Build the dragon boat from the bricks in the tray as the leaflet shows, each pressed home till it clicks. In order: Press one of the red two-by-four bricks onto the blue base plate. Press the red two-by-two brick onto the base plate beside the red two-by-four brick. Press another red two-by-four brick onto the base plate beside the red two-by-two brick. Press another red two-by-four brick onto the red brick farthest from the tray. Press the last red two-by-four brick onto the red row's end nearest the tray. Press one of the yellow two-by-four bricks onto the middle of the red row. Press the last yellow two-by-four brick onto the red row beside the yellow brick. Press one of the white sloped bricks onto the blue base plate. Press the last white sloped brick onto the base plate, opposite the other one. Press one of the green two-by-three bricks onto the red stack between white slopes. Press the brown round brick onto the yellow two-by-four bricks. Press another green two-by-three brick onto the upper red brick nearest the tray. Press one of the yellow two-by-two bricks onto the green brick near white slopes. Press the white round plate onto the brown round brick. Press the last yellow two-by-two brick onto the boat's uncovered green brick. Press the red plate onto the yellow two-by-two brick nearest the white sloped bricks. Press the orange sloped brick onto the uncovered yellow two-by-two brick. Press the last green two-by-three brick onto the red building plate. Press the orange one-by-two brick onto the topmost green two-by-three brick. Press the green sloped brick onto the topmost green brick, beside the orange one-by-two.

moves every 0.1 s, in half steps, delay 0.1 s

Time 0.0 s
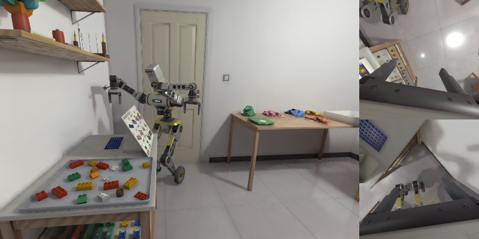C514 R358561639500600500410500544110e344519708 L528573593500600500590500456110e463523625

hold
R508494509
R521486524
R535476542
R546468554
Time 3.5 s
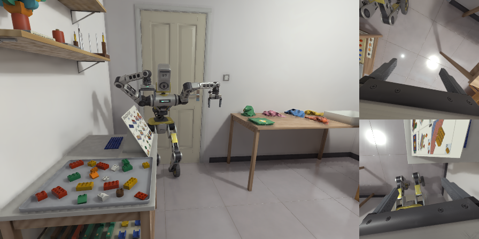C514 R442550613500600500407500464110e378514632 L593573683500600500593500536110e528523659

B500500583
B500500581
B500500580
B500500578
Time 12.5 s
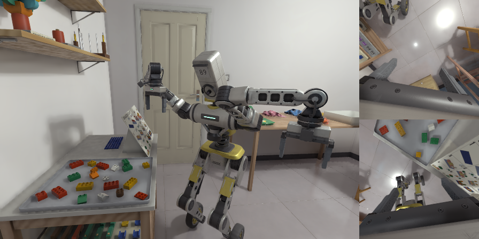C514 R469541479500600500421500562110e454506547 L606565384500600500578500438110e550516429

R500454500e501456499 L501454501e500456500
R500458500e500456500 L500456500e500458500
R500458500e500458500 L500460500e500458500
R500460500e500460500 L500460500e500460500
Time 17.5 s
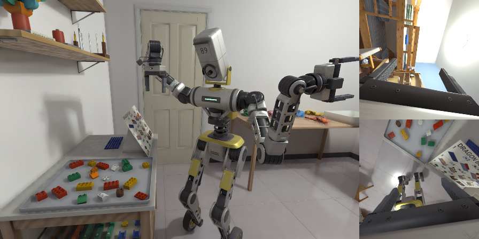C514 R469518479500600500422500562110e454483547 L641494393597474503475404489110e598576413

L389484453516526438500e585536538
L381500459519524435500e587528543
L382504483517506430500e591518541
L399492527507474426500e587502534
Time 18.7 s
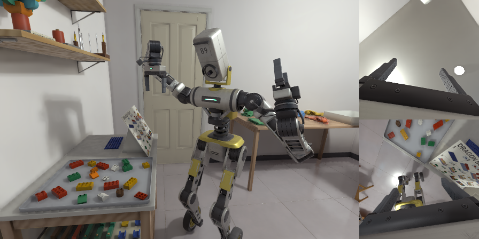C514 R469518479500600500421500562110e454483547 L590488412491417555443459429110e635575425

L505508524436430485500e514476486
L500514506440430481500e514472486
L487516490443432475500e515466484
L467518479443434470500e518454479
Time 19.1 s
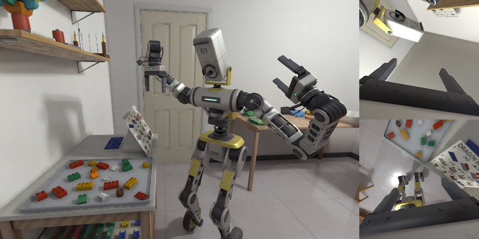C514 R469518479500600500421500562110e454483547 L590491414447452570472432432110e639569422

L443524472440438464500e524438476
L429532464436442457500e528424477
L430540451431444453500e529416481
L448544438429446450500e534412491
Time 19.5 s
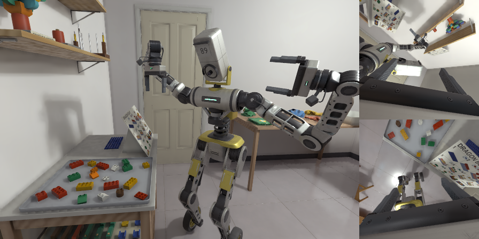C514 R469518479500600500421500562110e454483547 L576497406413504549473413459110e644553417

L474540424427448449500e538404501
L500534411427450446500e537408511
L523532402427454443500e536406518
L534538410438468446500e530420526
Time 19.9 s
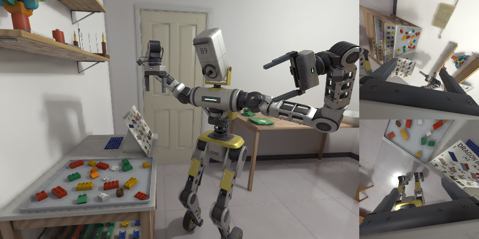C514 R469518479500600500421500562110e454483547 L575505388416554500447416493110e652533419

L532548430458486454500
L528556446473500462500e519456521
L532558456480504466500e516464521
L540558461484504468500e517470525
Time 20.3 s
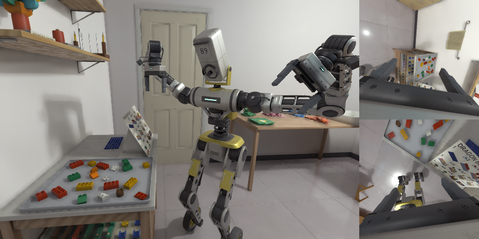C514 R469518479500600500422500562110e454483547 L582516375436574480424436509110e657522425

L550558465488504469500e517470528
L559558468490504470500e516476527
L566556472490504470500
L572556478493504470500
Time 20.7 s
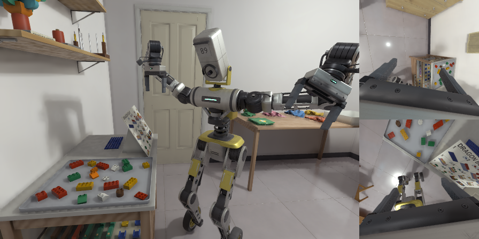C514 R469518479500600500421500562110e454483547 L595528368453585475412456517110e660517431

L578556483497504472500e515482531
L582554488498504476500e516490532
L585554493500504477500e515490531
L586552497501504476500e515490534
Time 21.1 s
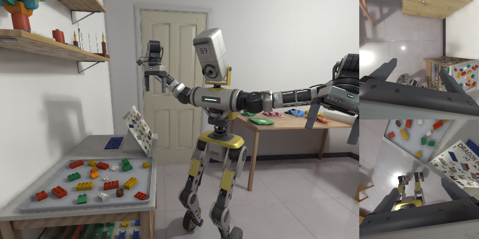C514 R469518479500600500421500562110e454483547 L612540365469592475406474521110e664514438

L586552503503504477500e513492532
L586550509503504480500e513494532
L585548516504504482500e513494535
L582546522507502484500e512500531
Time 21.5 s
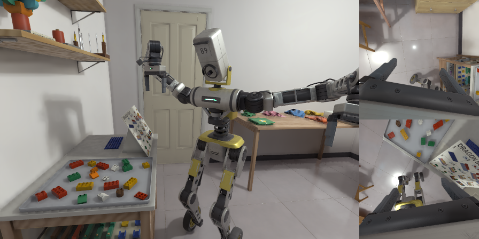C514 R469518479500600500421500562110e454483547 L631551367482596478404488523110e667512445

L578546523508502486500e510500530
L575546526507504487500e510500532
L571544530507504487500e509500531
L568542533508504489500e507502527
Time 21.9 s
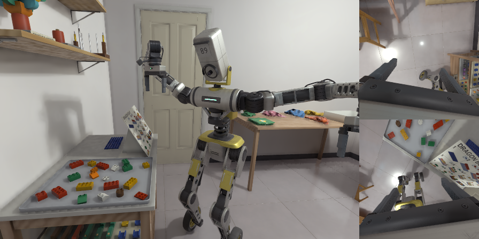C514 R469518479500600500422500562110e454483547 L648561373491598483403496525110e669512452

L563540533508504491500e507504527
L556538535508502494500e507504527
L551536536508502494500e506504525
L547534535508504494500e505502521
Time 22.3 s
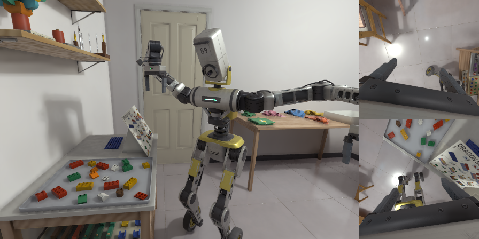C514 R469518479500600500421500562110e454483547 L660570380496599490404499527110e670513458

L543532533507504496500e505504521
L537530533507502496500e505506521
L533528532507502496500e503504517
L527526529507502498500e503506514
